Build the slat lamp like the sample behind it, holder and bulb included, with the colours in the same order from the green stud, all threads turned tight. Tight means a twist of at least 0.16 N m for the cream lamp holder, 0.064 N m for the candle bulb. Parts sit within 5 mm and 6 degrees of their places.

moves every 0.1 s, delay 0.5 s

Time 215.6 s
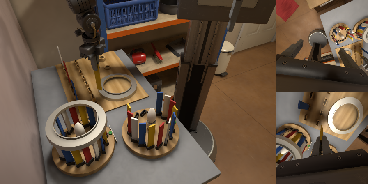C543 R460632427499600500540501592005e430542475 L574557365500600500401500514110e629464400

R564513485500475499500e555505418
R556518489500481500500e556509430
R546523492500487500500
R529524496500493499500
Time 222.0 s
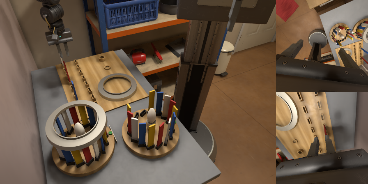C543 R409641467500600500410500457020e438537509 L574557365500600500401500514110e629464400

hold
hold
R500509499
R500517499
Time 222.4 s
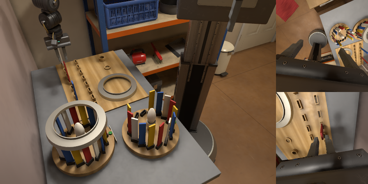C543 R406647469500600500411501455020e436539506 L574557365500600500401500514110e629464400

R500522500
R500521501
R500515500
R501509500499500501480
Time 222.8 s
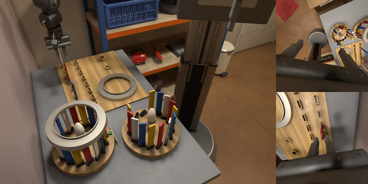C543 R406647469500600500411500455020e436539506 L574557365500600500401500514110e629464400

R501504500
R501502501500500500500
R500501500
hold
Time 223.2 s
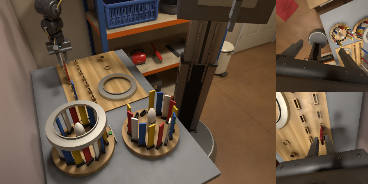C543 R406655469500600501411501455020e435541501 L574557365500600500401500514110e629464400

hold
hold
hold
R500490500
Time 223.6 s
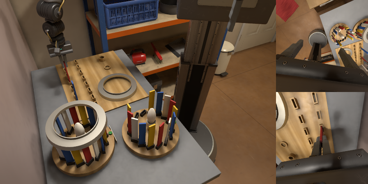C543 R406657469500600500411500455005e434541500 L575557365500600500401500514110e629464400

R501478499e505496516
R505469497500502500500
R512465493500504500500
R526465484500508500500
